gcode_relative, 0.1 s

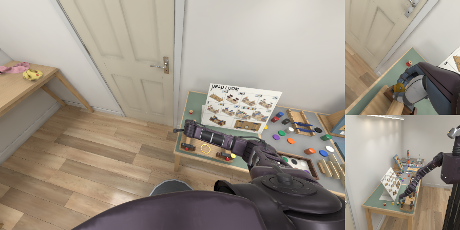R 455 -149 87, -1 1 -100, 96 -29 -1, 19, tips 14 22 105, 20 54 105, 5 54 105, -8 36 47, -18 35 43. Base. Head -8 55. Camera 122 -12 747, 57 -8 -82, -14 -99 0

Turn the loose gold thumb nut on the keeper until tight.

G91 G1 X0.3 Y-0.1 Z0.1 A0.1 B0.0 C11.1 S25.5
M100 (thumb) 0.2 -2.6 0.2
M100 (index) 0.3 2.3 0.1
M100 (middle) -0.1 2.4 0.2
